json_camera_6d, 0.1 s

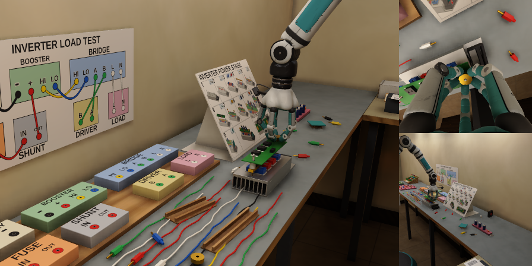R 233 8 1382, -5 95 30, 97 11 -21, 24, tips 0 -20 146, 19 -6 145, 11 17 146, -13 16 146, -18 -7 146. Base. Camera 523, 5 -95 -30
{"arm": {"position": [0.233, 0.008, 1.382], "rotation": [0.239, -0.282, 0.929, 0.970, 0.114, -0.215], "gripper": 0.024, "thumb": [0.000, -0.020, 0.146], "index": [0.019, -0.006, 0.145], "middle": [0.011, 0.017, 0.146], "ring": [-0.013, 0.016, 0.146], "little": [-0.018, -0.007, 0.146]}, "base": [0.000, 0.000, 0.000]}

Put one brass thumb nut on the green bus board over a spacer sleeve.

{"arm": {"position": [0.233, 0.008, 1.382], "rotation": [-0.058, -0.306, 0.950, 0.997, 0.024, 0.069], "gripper": 0.025, "thumb": [0.000, -0.020, 0.146], "index": [0.019, -0.005, 0.145], "middle": [0.012, 0.017, 0.145], "ring": [-0.012, 0.016, 0.146], "little": [-0.019, -0.006, 0.146]}, "base": [0.000, 0.000, 0.000]}
